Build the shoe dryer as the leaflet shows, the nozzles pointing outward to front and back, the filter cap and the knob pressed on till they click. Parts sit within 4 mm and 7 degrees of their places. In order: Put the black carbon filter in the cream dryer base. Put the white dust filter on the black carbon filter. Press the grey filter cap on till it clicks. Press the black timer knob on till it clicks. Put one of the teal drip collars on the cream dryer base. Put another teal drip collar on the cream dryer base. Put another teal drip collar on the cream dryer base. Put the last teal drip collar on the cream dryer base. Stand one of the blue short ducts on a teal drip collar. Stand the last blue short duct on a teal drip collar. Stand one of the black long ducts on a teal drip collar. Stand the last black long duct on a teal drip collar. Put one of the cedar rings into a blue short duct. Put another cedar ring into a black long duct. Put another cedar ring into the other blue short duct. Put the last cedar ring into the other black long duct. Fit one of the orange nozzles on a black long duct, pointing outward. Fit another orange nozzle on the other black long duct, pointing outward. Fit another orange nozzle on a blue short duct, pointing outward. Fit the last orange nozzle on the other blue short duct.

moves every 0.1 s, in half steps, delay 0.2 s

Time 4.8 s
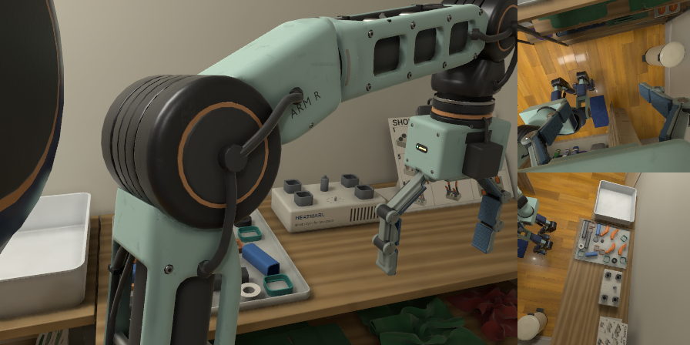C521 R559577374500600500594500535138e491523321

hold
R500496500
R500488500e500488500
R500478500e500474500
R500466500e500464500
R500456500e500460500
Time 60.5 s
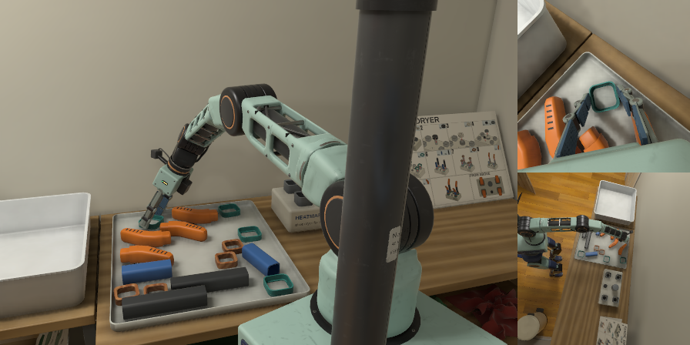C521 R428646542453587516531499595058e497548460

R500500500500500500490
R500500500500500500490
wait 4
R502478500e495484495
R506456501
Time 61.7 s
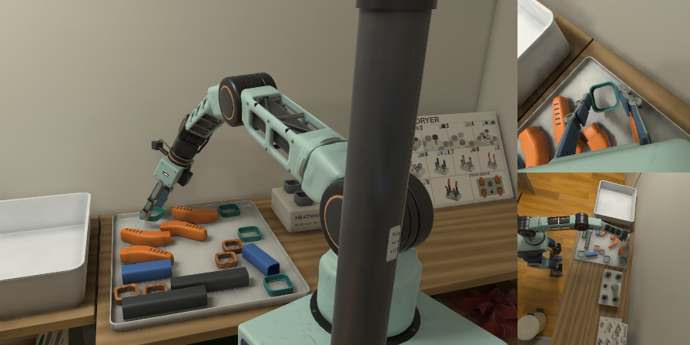C521 R430638542454587517533499595058e497541458

R593460523496518497500
R598468521498518498500
R601476524499520496500
R599480524499520496500
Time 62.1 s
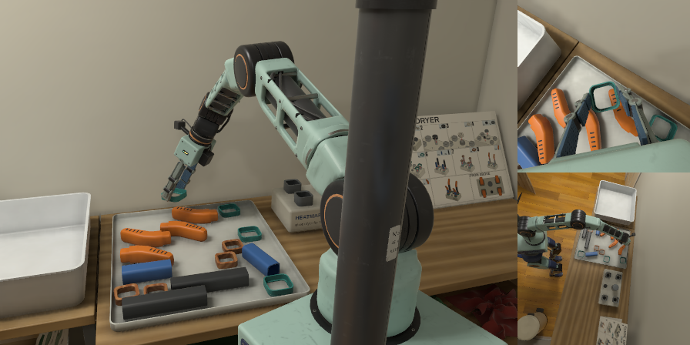C521 R447625547457588521543500590058e505528457

R599480524498518498500
R601480524498520498500e529480498
R601480524498520498500e527482497
R599482524498520498500e531484500
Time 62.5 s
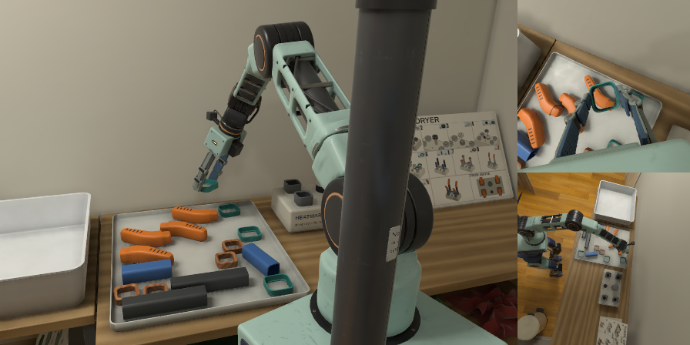C521 R469620552462589526556499583058e513520456

R601480524500520498500e533484500
R601482524500518498500e533488500
R599480524500518498500
R599480524500520498500
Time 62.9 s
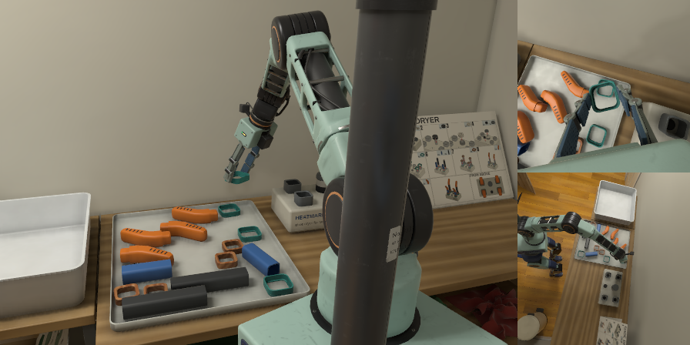C521 R492616557468589531568499573058e520516455

R601480524500520500500
R601482524500520500500
R601482524502520500500
R597482525502520500500
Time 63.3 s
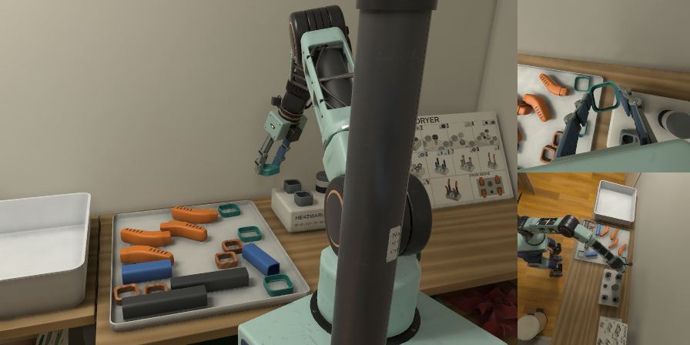C521 R514611562473590535578499563058e528515456

R599480526502520500500
R601480524502520498500
R601480524504520501500
R601484524504520501500
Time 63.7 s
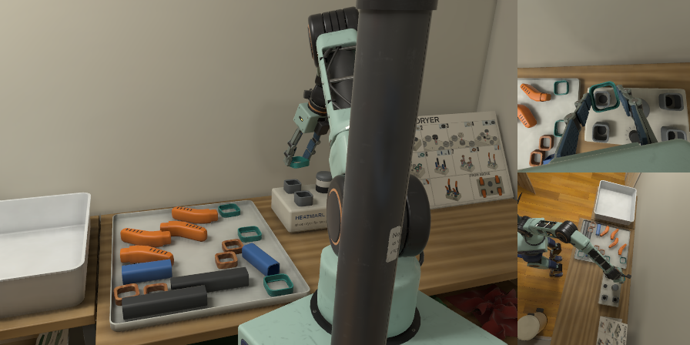C521 R536607567478589540586499550058e536516457

R603492525504520501500
R599502524504520501500e535530517
R591520522504518501500e535538519
R580540520504516501500e535542519
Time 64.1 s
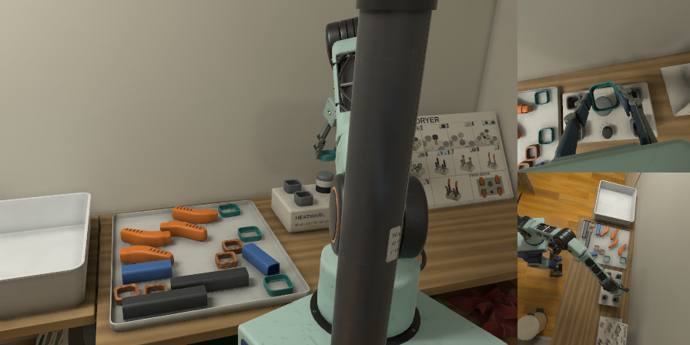C521 R558604572484588545593498537058e545519459

R551552512504510501500e525536517
R524552505
R506540501
R502528500
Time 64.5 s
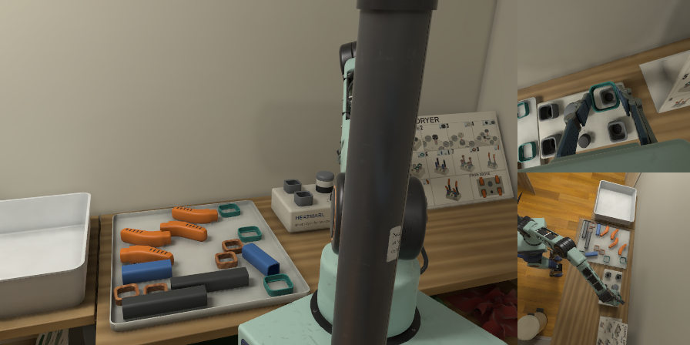C521 R575611576488587548596499526058e552528463

R500516500
hold
hold
hold
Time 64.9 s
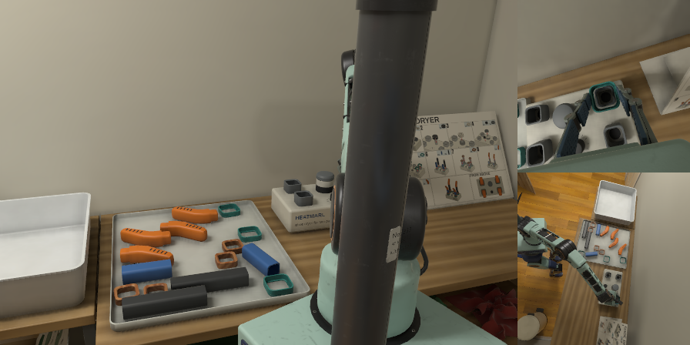C521 R576618576489587548597498526058e552531464

hold
R498504502498500502500
R498510502
R500514502498500500500
R500514500
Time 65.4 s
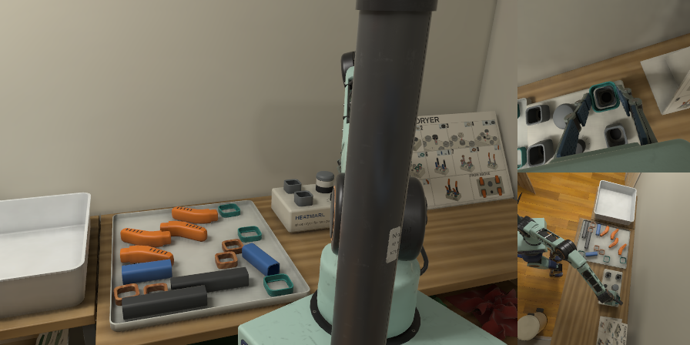C521 R575618576488587548597499526058e553532464

R500514500
R500516500
R500522498
R500528498
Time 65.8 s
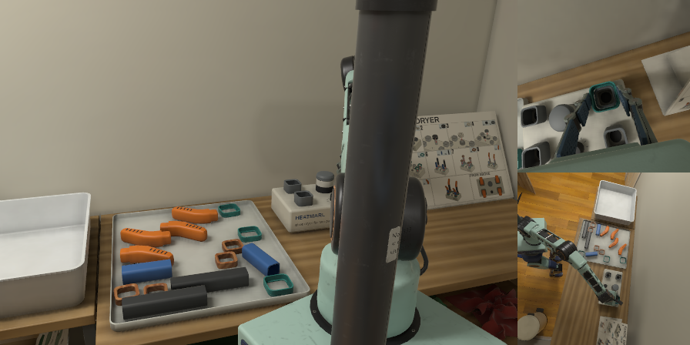C521 R575621576488587547597499526058e553534465

R500528498
R500522498
R500512498
hold
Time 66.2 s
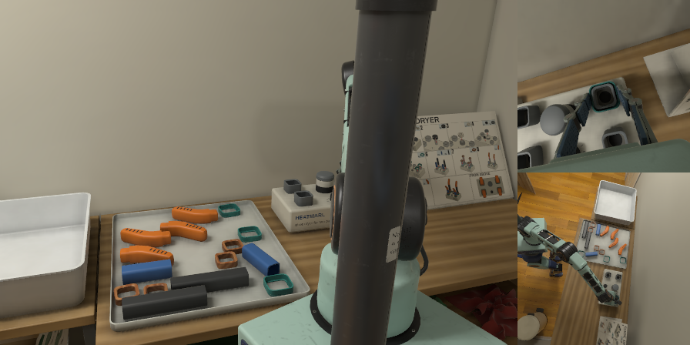C521 R575627576488587547597499526058e553536466

hold
R500502498498500500519
hold
hold
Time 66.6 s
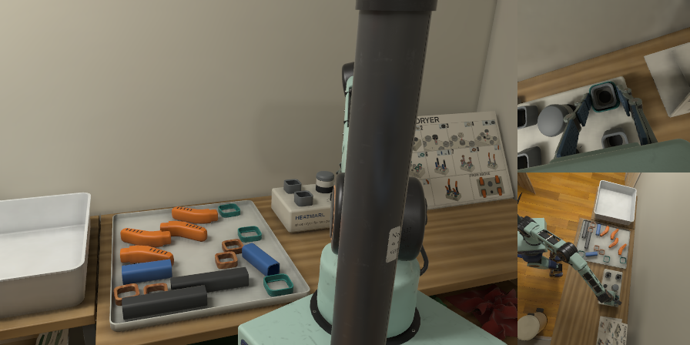C521 R575628576488587547597499526058e554537466

hold
hold
hold
R502480488
R503458474
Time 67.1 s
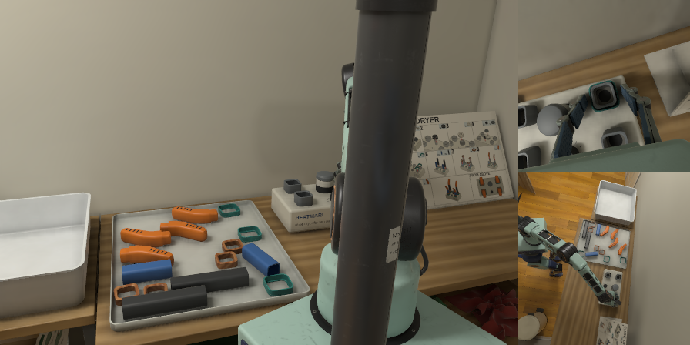C521 R575628576488588547597499526077e553537466

R500436457
R495432442496500499500
R486438426492500498500
R474450413490502498500
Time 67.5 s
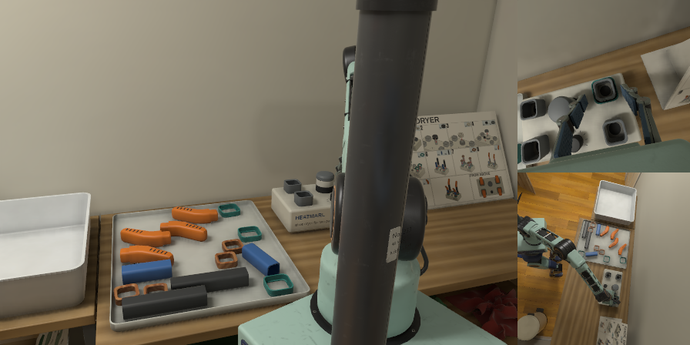C521 R576622572488587547597499526077e552526462

R463468407488502498500
R454486405486500499500e454438452
R449502408484500497500
R445512408484500497500
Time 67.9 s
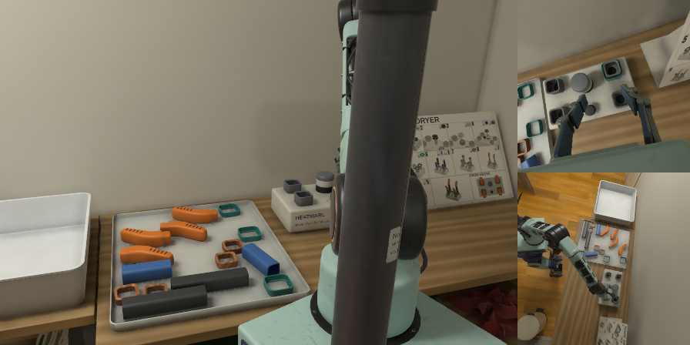C521 R570609553490590543597499525077e546507451

R443518407484502497500
R443520409484502497497
R440520411484500497500
R441522409484500497500
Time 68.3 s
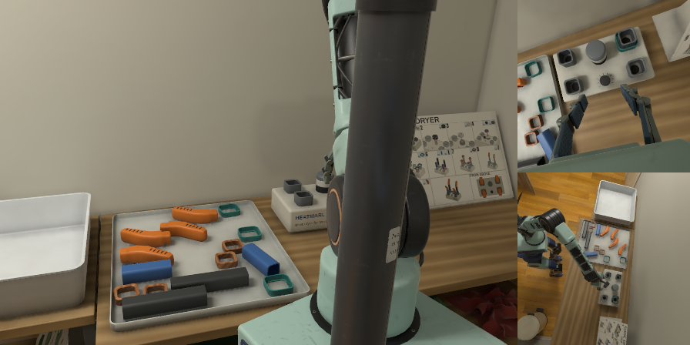C521 R559610533492594534597500524077e537497441

R443520409484502497500
R442520411484502497500
R440520411484502497500
R442520411484502497500
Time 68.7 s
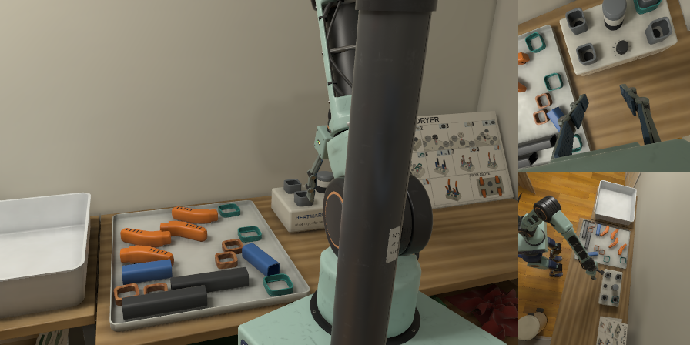C521 R546615514494597525597500523074e529490432

R444520411484500497500
R444520411484500497500
R442522413484502497500e463494472
R442526413484502497500
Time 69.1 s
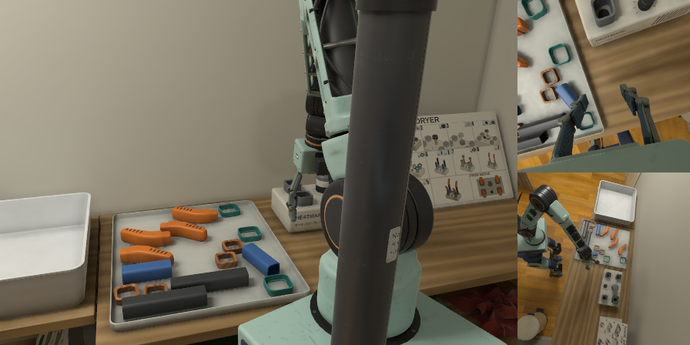C521 R533619494497599515598500522074e522487424

R445530416486502497500
R450536421488502498500
R465540442490500498500
R478542467
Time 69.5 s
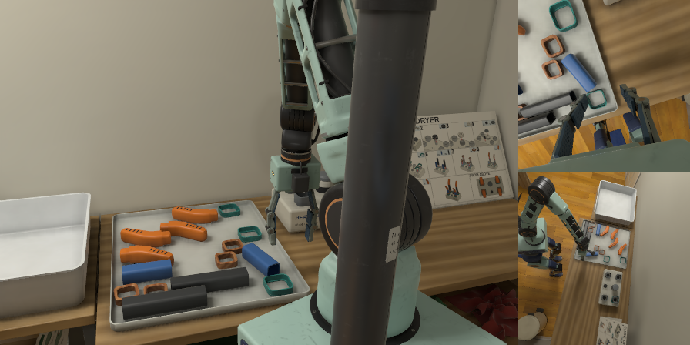C521 R521624475499600505598500520074e515485418

R491536486496500501500
R497526495
R498514500
hold
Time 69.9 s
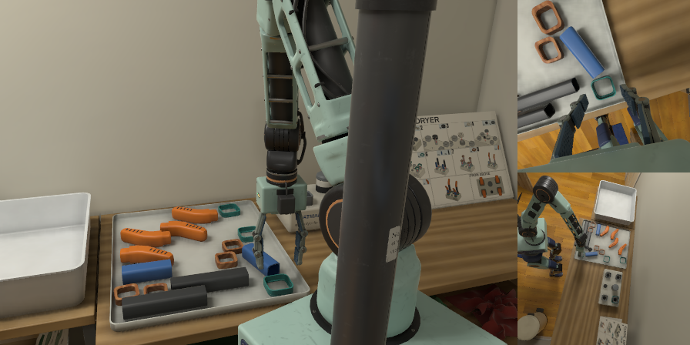C521 R515633467501600500598499520074e511488420

hold
hold
hold
R502510500500492498500
R502522498500488498500
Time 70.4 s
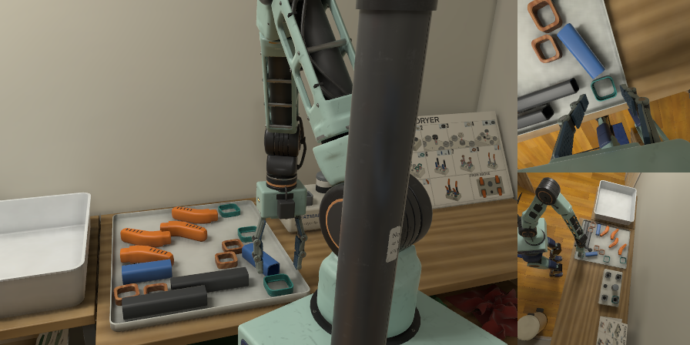C521 R515635467500600500598500520074e511489422

R500538498500490500500
R500546498
R500540500
R500528500
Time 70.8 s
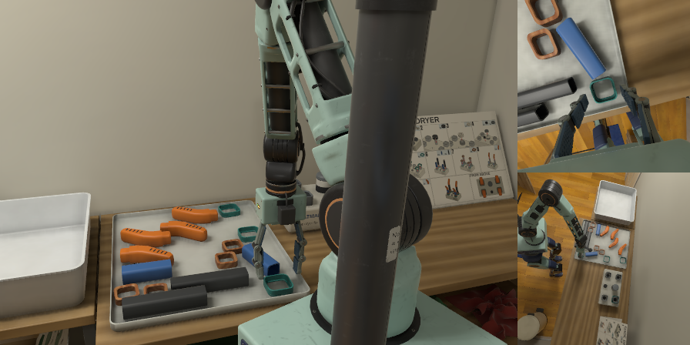C521 R515639466501600500596499526074e510492426

R500514500
hold
hold
R500500500502500500460
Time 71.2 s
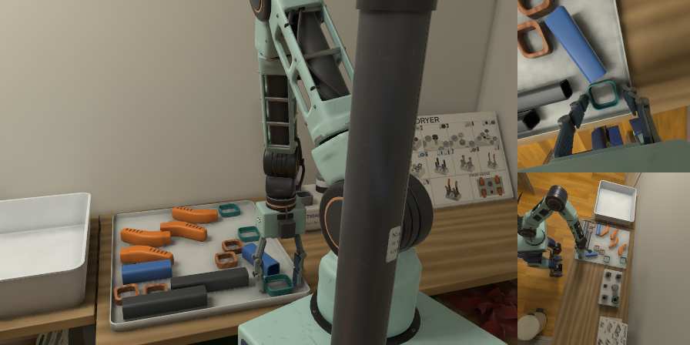C521 R515646466501600500596499527074e510495432

R500500500500500500460
R500500500500500500460
R500500500500500500460
R500500500500500500490
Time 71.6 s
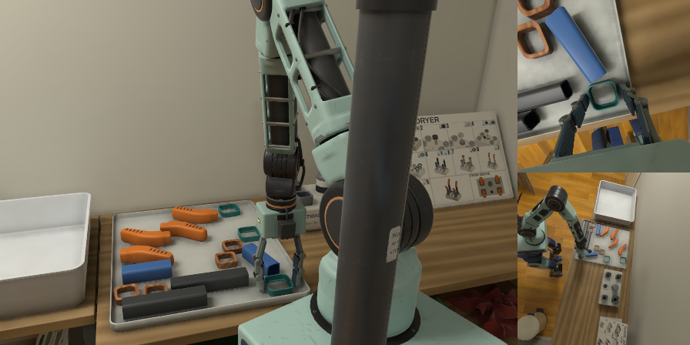C521 R515646466501600500596499527066e510495432

R500500500500500500490
R500500500500500500490
hold
hold
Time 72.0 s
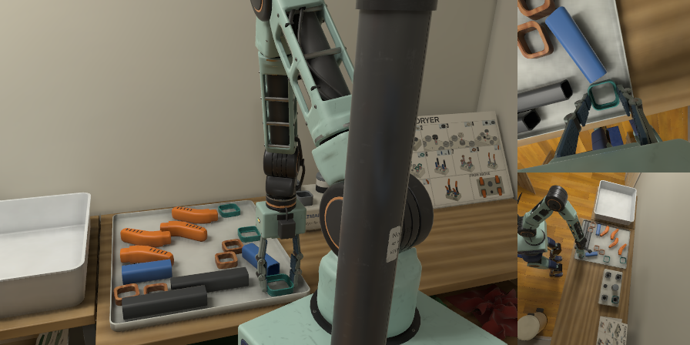C521 R515646466501600500596499527057e510495431

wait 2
R502478502
R503452507
R507432526
R511426547
R517430571e501490484
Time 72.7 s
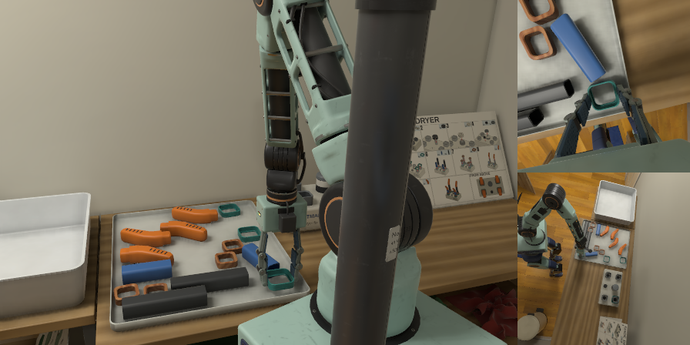C521 R515641467500600500596500527057e511492427

R522442586
R523456598
R527466601500500498500
R527470601
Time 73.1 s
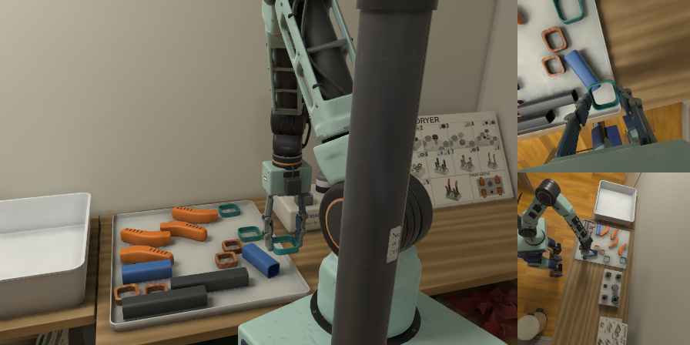C521 R519626481500600500596500527057e512489424

R526474603
R526476603
R524476603
R526474605
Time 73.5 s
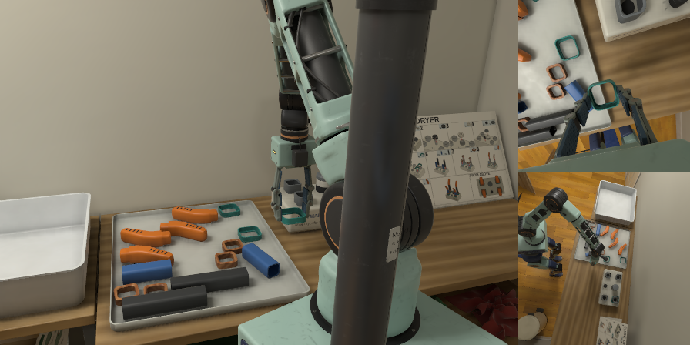C521 R525619503501600499596499527057e513496434

R526478603
R526484603502502500500
R525494599
R518512575
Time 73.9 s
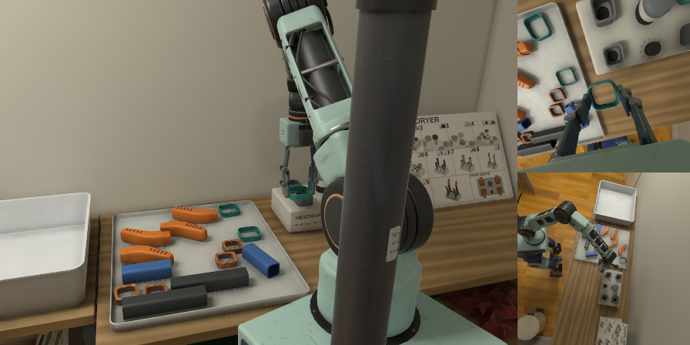C521 R531613526502600499596499527057e516507447

R511526549
R505528525
R500524508
R500514500
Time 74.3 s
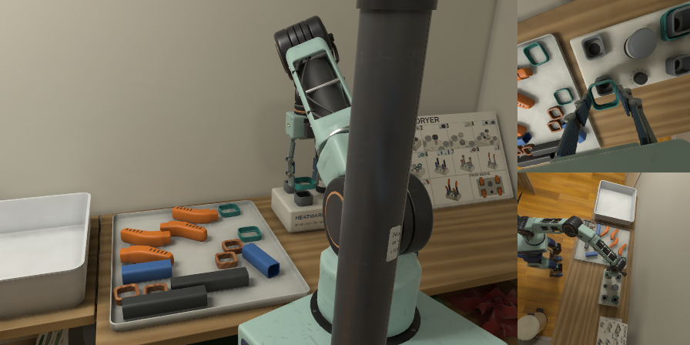C521 R535615542502600499597499526057e522522459

hold
hold
hold
hold
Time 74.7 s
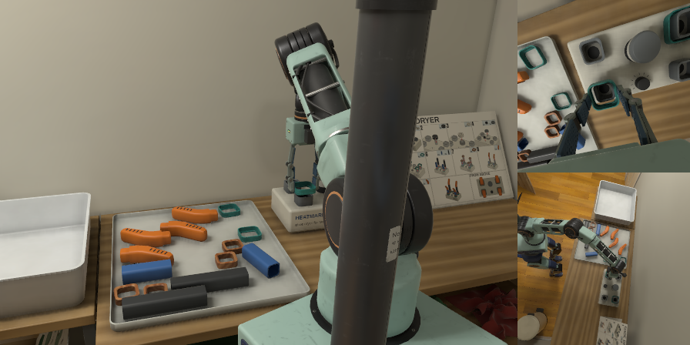C521 R535619543501600500596499526057e522523460

R502504498
R502510498500498500500
R502514498
R502514500
R502514500
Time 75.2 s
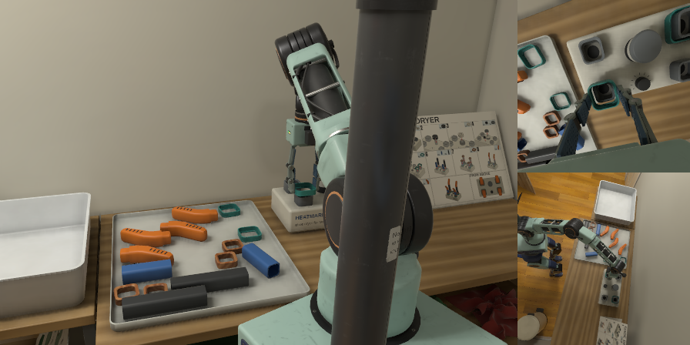C521 R535620543501600500596499527057e522523460

R500516500
R500522498
R500526500
R500524500
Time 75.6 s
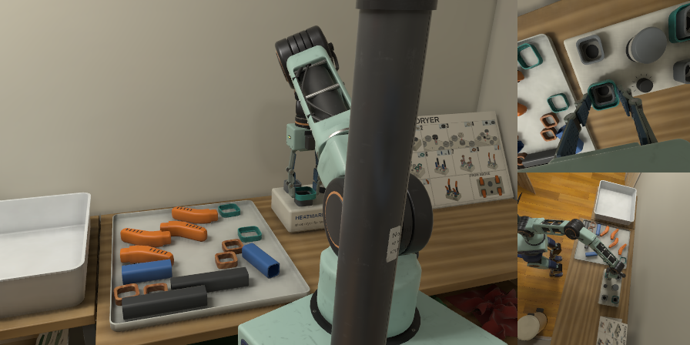C521 R536623543501600500596499527057e522525461

R500520500
R500512500
hold
hold
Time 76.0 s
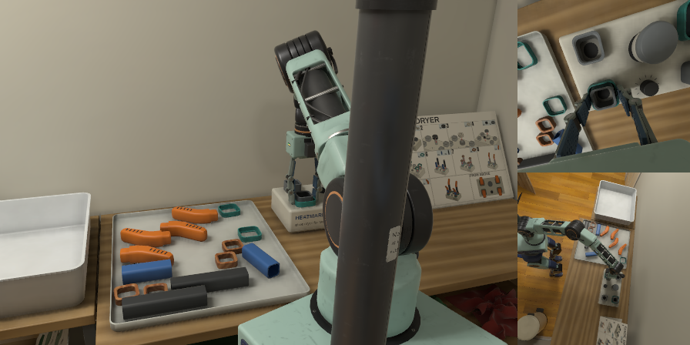C521 R536628543501600500596499527057e522527462

R500502500498500500519
hold
hold
hold
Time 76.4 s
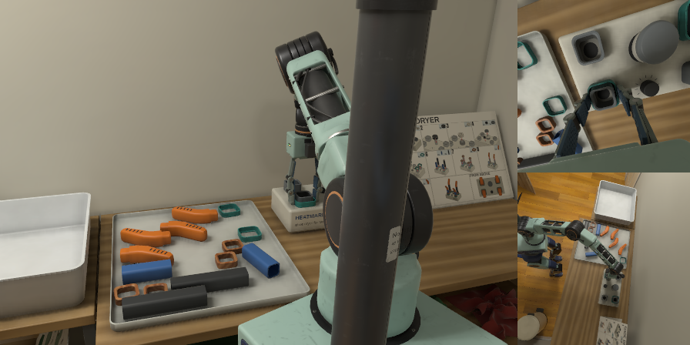C521 R536628543501600499596499527063e522527462

hold
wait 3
R502482488e490482488
R501464474502500500500
R482452460506500501500
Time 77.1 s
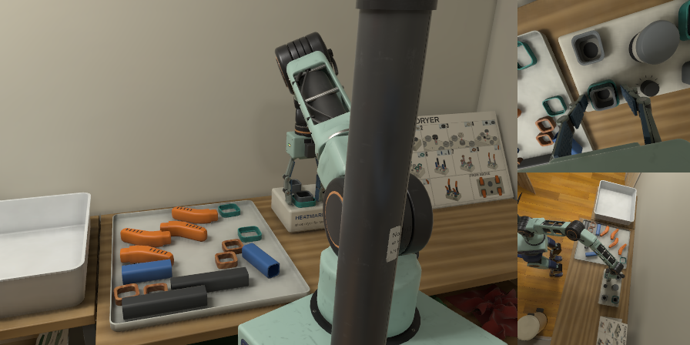C521 R536628543501600499596499527077e522527462

R461452451508500502500
R434470452511500504500
R412494460515500505500
R402516470517498505500
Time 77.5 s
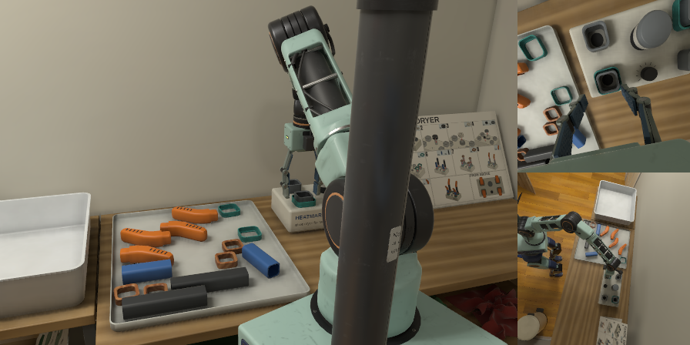C521 R532619535500600503596499527077e518514453

R400526478517498505500
R410532480515500505500
R418540482513500505500
R439546488511500504500
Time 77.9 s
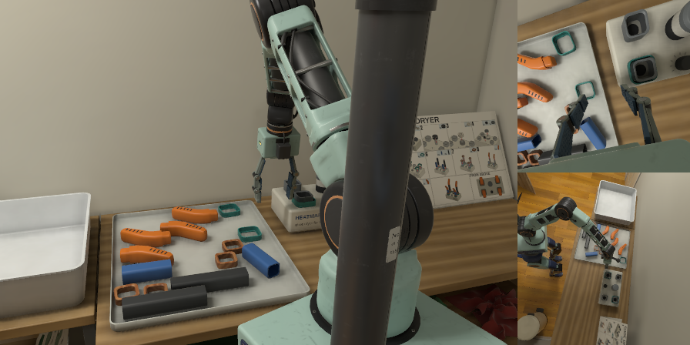C521 R512621528496599517596499528077e510505443

R467546493
R488536498502500502500
R496524499
R500512500
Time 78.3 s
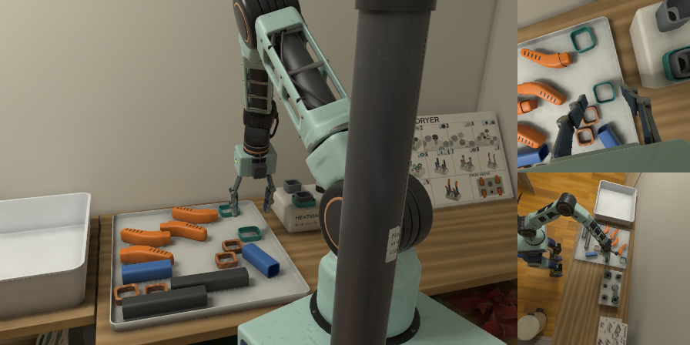C521 R499631525494597524596499527077e504506441

R502506500
hold
hold
hold
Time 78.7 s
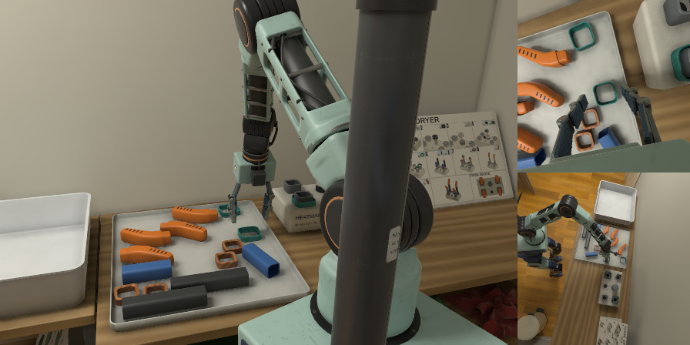C521 R498634525493597524596500528077e505508443

R500516498
R503534496
R502544498e493522515
R500540500
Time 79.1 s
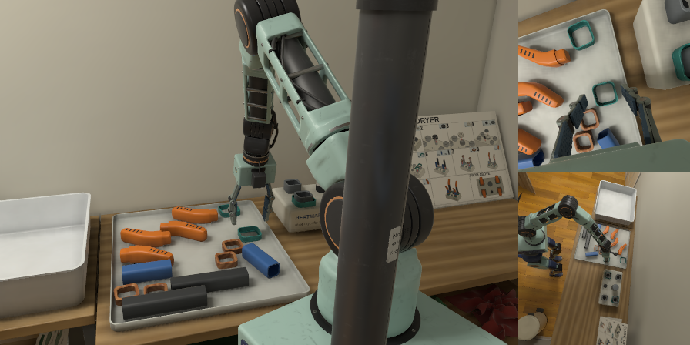C521 R498637525493597524596500528077e505508443

R498534500
R500524500
R502510500
R500502500
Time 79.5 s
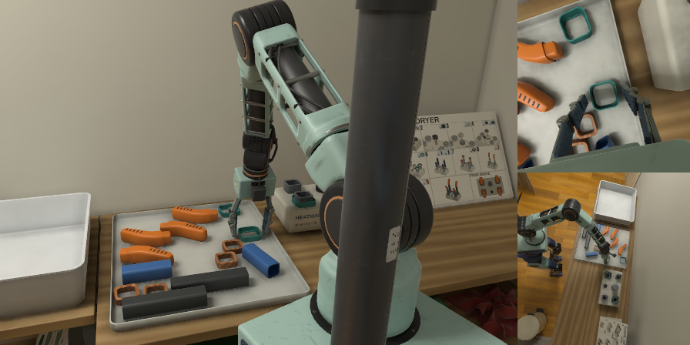C521 R498645525493597524596500528077e504513447

hold
R498500500500500500460
R500500500500500500460
R500500500500500500460
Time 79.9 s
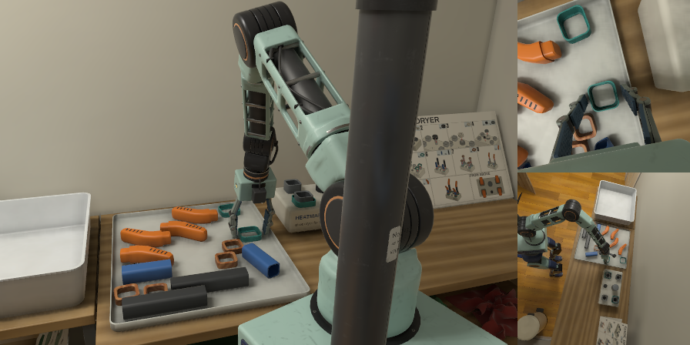C521 R498646525493597524596500528077e504514447

R500500500500500500460
R500500500500500500490
R500500500500500500490
R500500500500500500490
